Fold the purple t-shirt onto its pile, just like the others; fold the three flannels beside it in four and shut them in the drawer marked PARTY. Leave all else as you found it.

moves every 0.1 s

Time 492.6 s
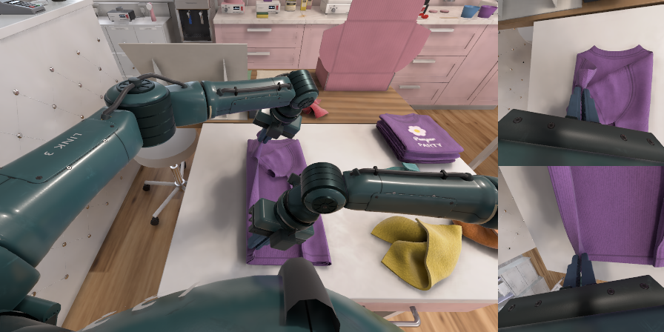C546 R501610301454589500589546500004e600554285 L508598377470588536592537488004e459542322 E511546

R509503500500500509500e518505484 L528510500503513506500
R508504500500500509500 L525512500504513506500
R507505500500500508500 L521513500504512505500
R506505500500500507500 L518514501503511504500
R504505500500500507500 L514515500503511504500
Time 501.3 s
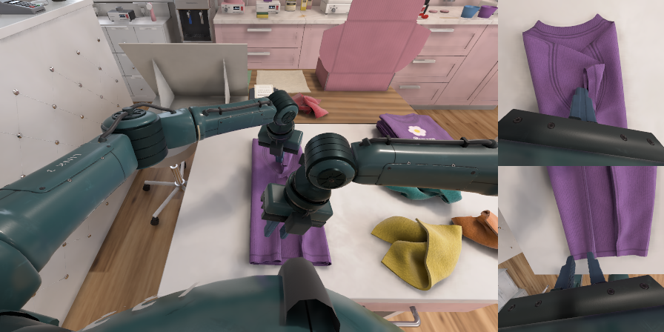C546 R512603304475597500597525500023e600543288 L523614372510597524593500464000e453554321 E511546

L514499495
L514500495
L513502495
L514503494
L513503494
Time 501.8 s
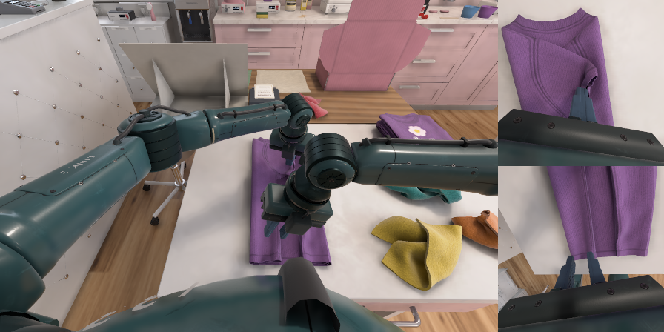C546 R512603304475597500597525500023e600543288 L530615370510597524593500464000e460554320 E511546

L512502495
L510502496
L509501497
L508499497
L508490497
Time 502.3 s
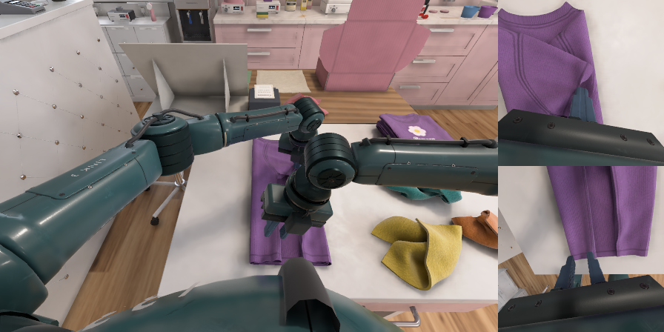C546 R512603304475597500597525500023e600543288 L535616367510597524593500464000e465554319 E511546

L506480498500499500510e503488502
L503473496498498501509e502483503
L498471493496497502520
L489471488495496502500
L480474485494495502518
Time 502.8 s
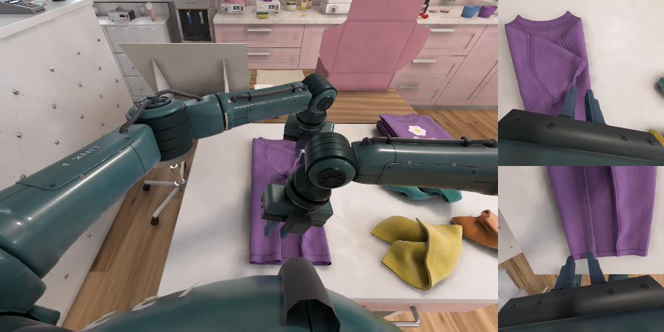C546 R512602304474597500597526500023e600543288 L536601363507598520595500468021e464547321 E511546

L476479484494495502500
L477485485495495502500
L485492491
hold
hold
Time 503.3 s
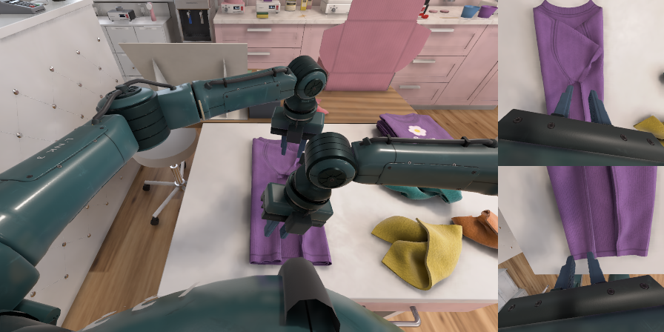C546 R512602304474597500597526500023e600543288 L527594358504599514597500474030e455545323 E511546

L500501500
hold
B500496505
B500488513
B501480522
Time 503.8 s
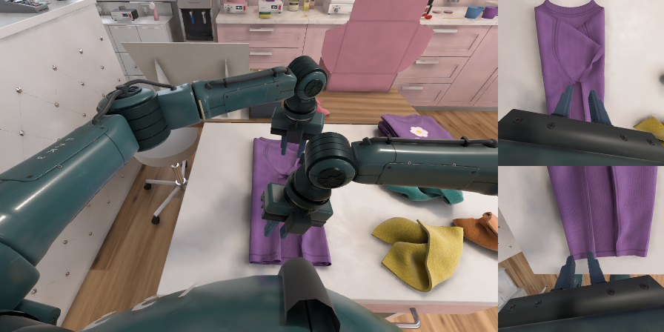C546 R513602304475597500597525500023e600543288 L527595358504599514597500474030e456545323 E511546

B501474529
R500500500 B502471533
B502469535
B502470534
B501473531
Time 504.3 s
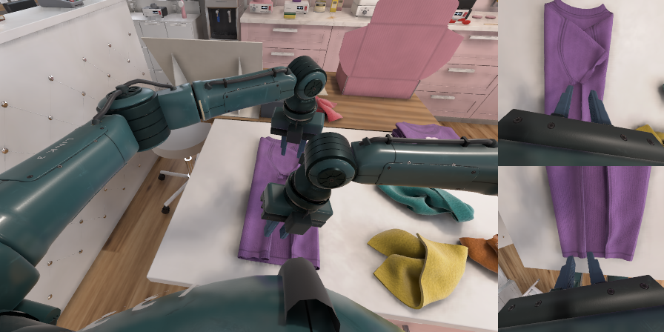C546 R512602304474597500597526500023e600543288 L527595358504599514597500474030e455545323 E511546

B501479525
B501487516
B500494507
hold
hold
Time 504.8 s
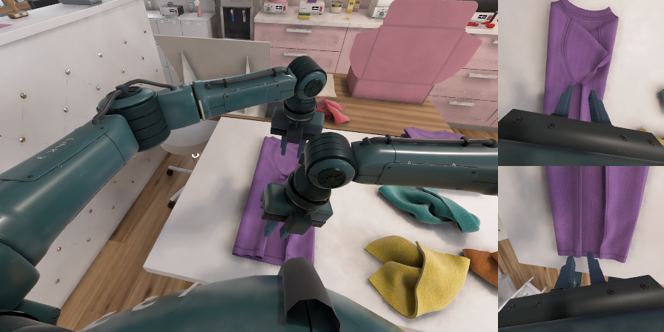C546 R512602304474597500597526500023e600543288 L527595358504599514597500474030e455545323 E511546

hold
hold
hold
E499500
E486504
E467509
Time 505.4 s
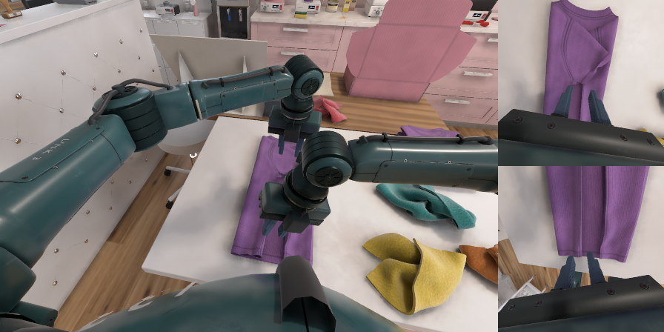C546 R510602304475597500597525503023e598543291 L523594359503599514597500477030e453545322 E510546

E452512
E457511
hold
hold
hold
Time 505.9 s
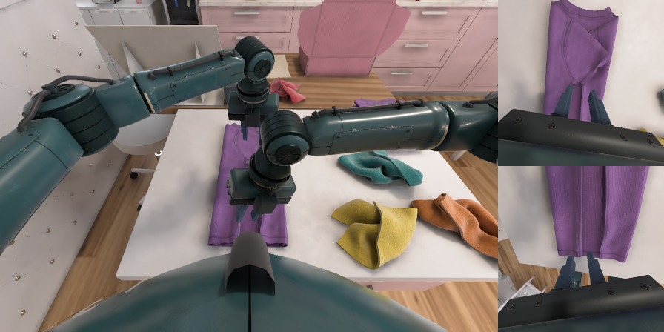C549 R498601306475597495595526519023e586542307 L501594361501599514600500493030e438544313 E500549

hold
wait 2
L499500500
R503499500501497501500 L496501497500503499500
R507499499502494501503 L492501494499507499500
R509499499503492501500 L490501493499510498500
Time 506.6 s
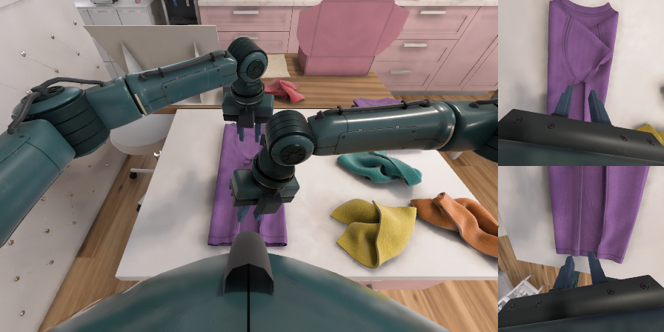C549 R499601305474596496593526526026e588542307 L498594360503599513599499487030e435544313 E500549

R510498499504490501500 L488502491499511498503
R511498499504489502500 L487502490499511498500
R512499499504489502503 L487502489499512497500
R512499498505488502500 L487502487499514497500
R511499498505487502500 L487503485499515497500
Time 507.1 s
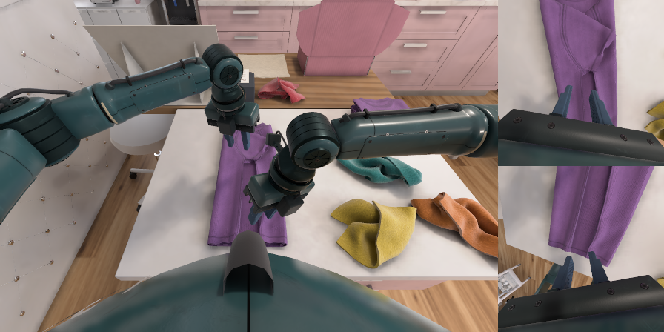C549 R505600305472596498586526545029e595541303 L492595354510599511594494466033e423547310 E500549

R511499498505486502500 L487503484498516497500
R511499499505486502505 L488503483498516497503
R509499499506485502500 L490503481498516497500
R507500499506484502500 L491504479499517497500
R505500499506484502500 L494503479499518496500
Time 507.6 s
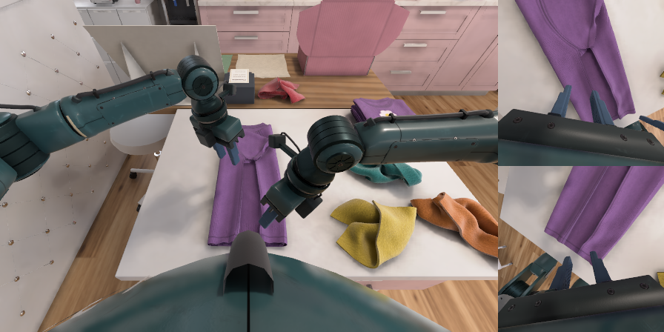C549 R510600304467595499566523571034e602541299 L486597343519598504576488437036e411550305 E500549

R503500499506485502500e507497495 L497504478500518496500e486502493
R501501499505485502500 L499504477502517497500
R500501499505485501500 L500504476504517497500
R500501499506485501500 L500504474505517496500
R500502499506485501500 L500505474505517496500
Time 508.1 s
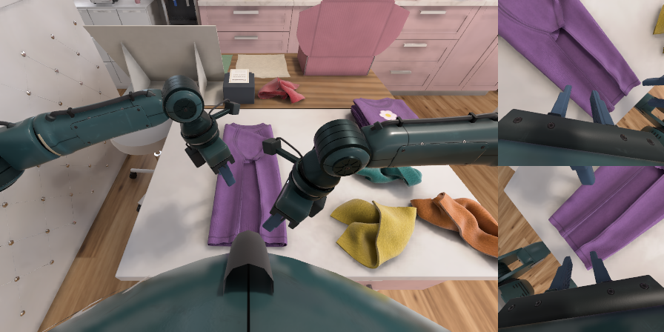C549 R511600304465594500545517588034e605540297 L486599331525597502553488416036e403552301 E500549

R500502499505486501500 L501504473505516496500
R500503500505487500500 L501505473504516497500
R499503500505487500500 L501505474504515497500
R499503499505488501500 L501504474504514497500
R499503499504489501500 L501504475504513497500
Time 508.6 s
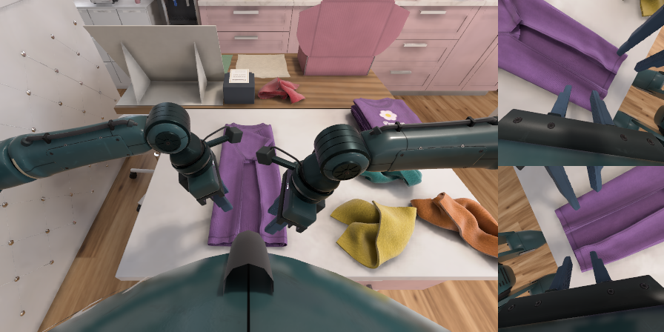C549 R510602303464593500521508598034e605541297 L486601317532595502526493404036e397555295 E500549

R499503499504489500500 L501504476504513497500
R499503500504490500500 L502504478503512497500
R499503500504491501500 L502503480503510498500
R499503500503492501500e499496501 L502503482502509498500
R499502500502493500500 L502503484502508498500e496499497
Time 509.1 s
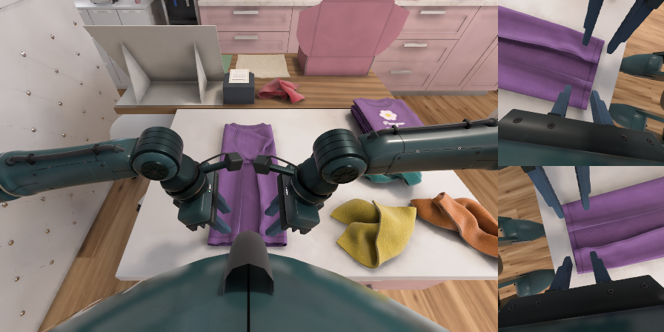C549 R510603303463593499501501600034e605541297 L487603305537593501503499400036e393557292 E500549

L500502490e497498498
R500500500501499500500
hold
hold
R500512502500500500503 L501511502500501500503
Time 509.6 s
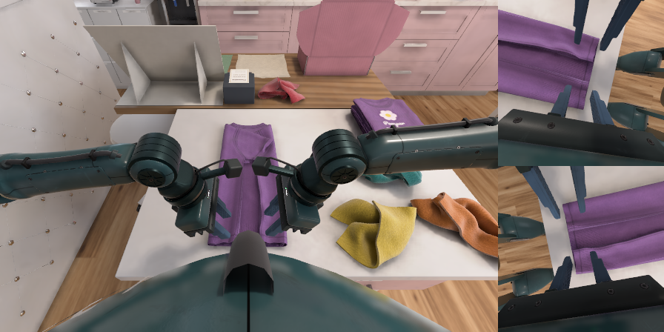C549 R510604303463593500499500600034e604540297 L487604303537593501501500400036e393557291 E500549

R500523503500500500506 L501522504500501500504
R500528504 L500526504
R500526504 L499524503
R500519503 L500518502
R500512501 L500511501
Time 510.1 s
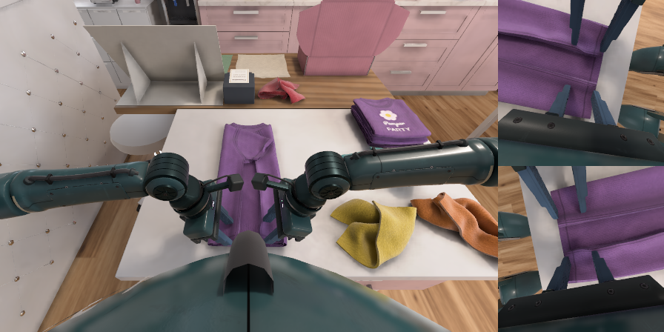C549 R510616305463593500498500600040e603547297 L487615305537593500500500400040e393562289 E500549

R500507500 L500506501
R500504500 L499504500
L500504500
hold
hold
R500503500499501500494 L499503500500499500495
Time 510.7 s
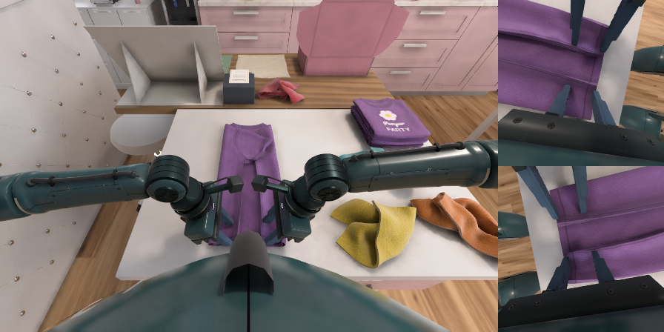C549 R510618305463593500498500600039e603548297 L487617305538593500501500400040e393563289 E500549

hold
R500503501500500500500
L500503501500500501497
hold
hold
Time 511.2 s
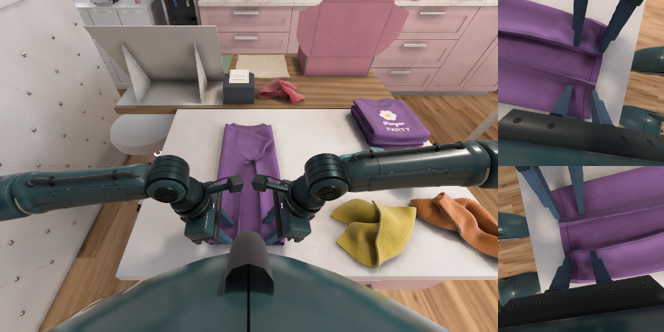C549 R510618305462593499499500600035e603548297 L487617305537593501501500400033e393563289 E500549

R501503500500500500495 L500503500500500500497
L500503500500500500497
L499503500500500500497
R500503501500501499497
hold
